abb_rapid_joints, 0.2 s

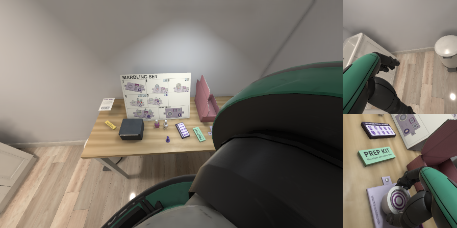R joints -40 15 52 99 77 -64 -69, 163 -526 32, 3 1 -100, 98 20 3, 47, tips 16 11 125, 25 73 125, 7 74 125, -10 43 56, -22 42 51. L joints 2 48 27 114 53 -88 1, 429 447 302, 0 0 -100, -100 0 0, 96, tips 15 12 123, 21 -106 124, 4 -106 125, -13 -107 122, -28 -104 102. Torso joints 337. Base. Head -39 49. Camera 79 -49 638, 48 -42 -77, -63 -78 3
T_ROB_R: MoveAbsJ [-39.8,14.6,52.5,99.4,77.2,-64.1,-68.9], vmax, fine, tool0;
T_ROB_R: g_MoveTo 47.0;
T_ROB_R: Set_thumb [16.0,11.2,124.5];
T_ROB_R: Set_index [24.8,72.9,124.8];
T_ROB_R: Set_middle [6.6,73.5,125.0];
T_ROB_R: Set_ring [-10.5,43.3,55.6];
T_ROB_R: Set_little [-22.1,41.8,50.8];
T_ROB_L: MoveAbsJ [1.8,47.8,27.2,114.3,53.3,-88.4,1.5], vmax, fine, tool0;
T_ROB_L: g_MoveTo 96.0;
T_ROB_L: Set_thumb [15.0,12.0,123.1];
T_ROB_L: Set_index [21.1,-105.7,124.2];
T_ROB_L: Set_middle [4.0,-106.2,125.3];
T_ROB_L: Set_ring [-12.6,-106.9,121.5];
T_ROB_L: Set_little [-28.2,-104.4,102.2];
Set_torso [336.6];
Set_base [0.0,0.0,0.0];
Set_head [-38.9,48.6];

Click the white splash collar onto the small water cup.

T_ROB_R: MoveAbsJ [-39.6,14.6,52.4,98.9,77.2,-64.0,-69.3], vmax, fine, tool0;
T_ROB_R: g_MoveTo 49.2;
T_ROB_R: Set_thumb [16.0,10.1,124.5];
T_ROB_R: Set_index [24.7,73.8,124.9];
T_ROB_R: Set_middle [6.5,74.5,125.1];
T_ROB_R: Set_ring [-10.3,42.7,55.6];
T_ROB_R: Set_little [-21.6,41.8,50.7];
T_ROB_L: MoveAbsJ [1.8,47.8,27.2,114.4,53.2,-88.4,1.5], vmax, fine, tool0;
Set_base [-0.1,0.1,0.0];
